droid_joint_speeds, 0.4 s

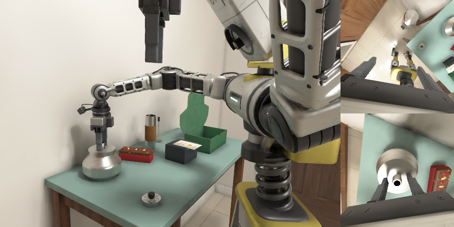R joints 97 39 -108 71 -80 79 -150, 545 -272 121, 0 0 -100, 0 -100 0, 50. L joints 156 37 -111 101 144 -103 60, 305 153 454, 0 0 -100, 0 -100 0, 110. Torso joints 485. Base. Camera 264 613 440, 2 -98 -20, -100 -3 3

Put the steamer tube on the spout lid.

[0.30, 0.11, -0.04, 0.10, 0.13, 0.21, 0.17, 0.54, 0.00, 0.00, 0.00, -0.01, 0.00, 0.00, 0.00, 0.00, -0.002, 0.000, 0.000, 0.000]
